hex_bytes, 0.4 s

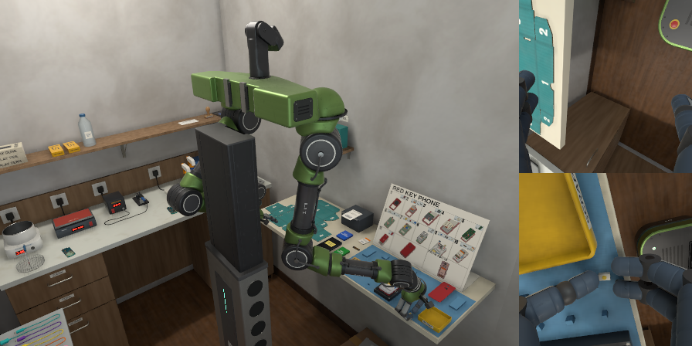R 490 1024 958, 5 100 2, -90 5 -43, 11, tips 0 -14 129, 12 14 130, -12 13 131. L -32 921 1381, 33 89 30, -66 45 -60, 126, tips 0 75 145, 12 -74 147, -12 -74 147. Base. Camera 1931, -2 41 91, 100 6 0

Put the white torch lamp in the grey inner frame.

7F97FC82B800800800EA1800800800800800800800800800800800800800800800000800800800800800800800800800800800800
